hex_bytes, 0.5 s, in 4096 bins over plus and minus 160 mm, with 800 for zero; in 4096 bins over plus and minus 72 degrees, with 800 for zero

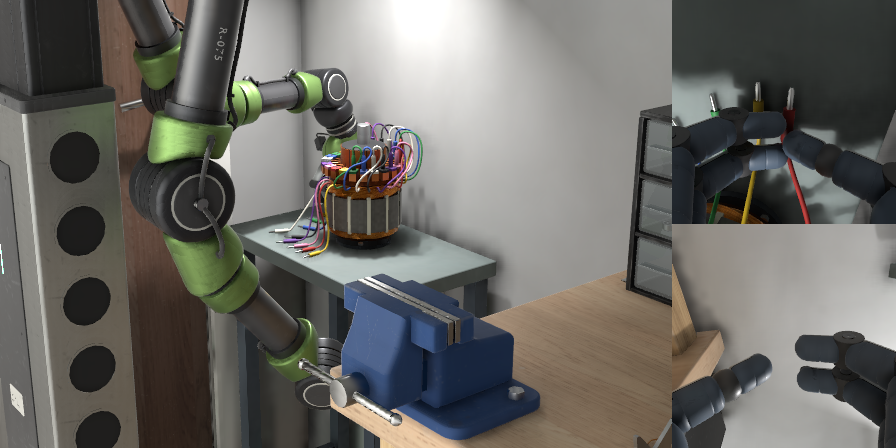R 192 673 1459, 77 0 64, -64 -1 77, 14, tips 0 -16 130, 12 15 131, -12 15 131. L -4 654 2054, -14 98 -16, 81 21 55, 0, tips 0 8 128, 12 -8 131, -12 -4 131. Base. Camera 672, 0 32 95, 100 1 0

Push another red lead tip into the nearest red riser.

7FE7FF7FB800800800E2A80080080080080080080080080074B79A6DF4F179F898FFF8007D97E680081A7F38008117F3800800800
